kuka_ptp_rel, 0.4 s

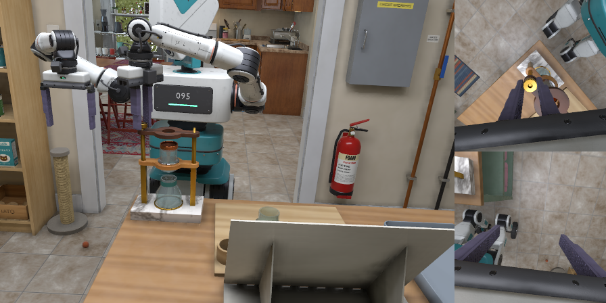R joints 11 115 19 126 -52 98 -140, 279 -341 232, 0 0 -100, 0 -100 0, 128. L joints 120 -3 -83 69 117 -105 -43, 393 -75 284, 0 0 -100, -86 51 0, 27. Torso joints 277. Base. Camera 1418 216 608, -93 -4 -36, -6 100 5

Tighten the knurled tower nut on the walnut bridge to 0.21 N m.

R: PTP_REL {A1 -0.05, A2 -0.01, A3 -0.03, A4 0.02, A5 -0.05, A6 -0.05, A7 0.00}
L: PTP_REL {A1 -0.66, A2 -0.22, A3 0.80, A4 -0.20, A5 -0.83, A6 -0.61, A7 -47.86}
L: GRIP(15.9)
